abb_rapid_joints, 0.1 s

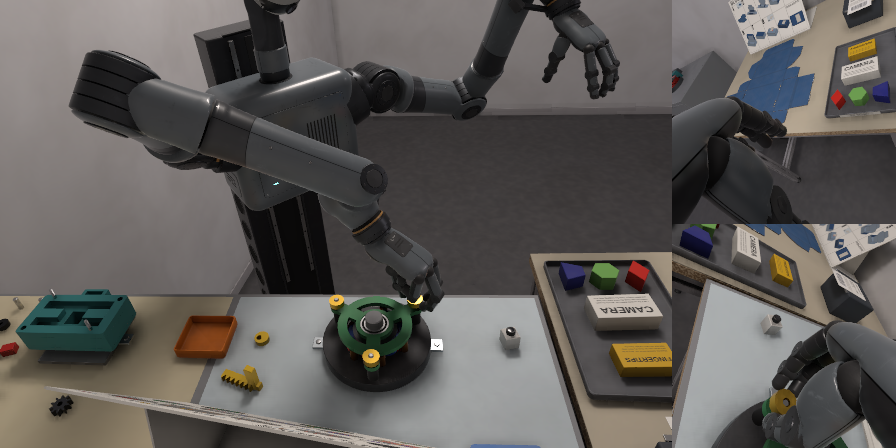R joints 125 52 -119 116 -104 35 -106, 482 1 80, 1 1 -100, 91 41 1, 24, tips 17 28 123, 25 67 124, 6 70 125, -14 43 56. L joints -1 64 56 123 80 -113 11, 371 504 281, 0 0 -100, -100 0 0, 96, tips 17 13 122, 29 -106 123, 6 -107 125, -18 -107 121. Torso joints 588. Base. Camera 941 -355 663, -73 36 -58, 52 85 -12
T_ROB_R: MoveAbsJ [125.4,52.5,-118.9,115.6,-103.7,35.4,-105.9], vmax, fine, tool0;
T_ROB_R: g_MoveTo 24.3;
T_ROB_R: Set_thumb [17.2,28.0,122.9];
T_ROB_R: Set_index [25.4,67.1,123.9];
T_ROB_R: Set_middle [5.6,70.5,125.0];
T_ROB_R: Set_ring [-13.6,42.7,56.1];
T_ROB_L: MoveAbsJ [-1.0,63.8,56.1,123.1,80.3,-113.2,11.4], vmax, fine, tool0;
T_ROB_L: g_MoveTo 96.0;
T_ROB_L: Set_thumb [16.9,12.6,122.0];
T_ROB_L: Set_index [29.1,-106.0,123.5];
T_ROB_L: Set_middle [5.6,-106.9,124.6];
T_ROB_L: Set_ring [-18.0,-107.0,121.0];
Set_torso [587.5];
Set_base [0.0,0.0,0.0];

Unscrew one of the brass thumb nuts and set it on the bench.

T_ROB_R: MoveAbsJ [127.0,45.5,-116.7,114.2,-103.2,49.9,-82.2], vmax, fine, tool0;
T_ROB_R: g_MoveTo 36.8;
T_ROB_R: Set_thumb [17.3,21.2,122.9];
T_ROB_R: Set_index [26.3,74.2,123.9];
T_ROB_R: Set_middle [5.6,74.6,123.9];
T_ROB_R: Set_ring [-13.6,41.7,61.1];
T_ROB_L: MoveAbsJ [-1.1,63.7,56.0,123.0,80.2,-113.1,11.2], vmax, fine, tool0;
Set_base [0.1,0.0,0.0];
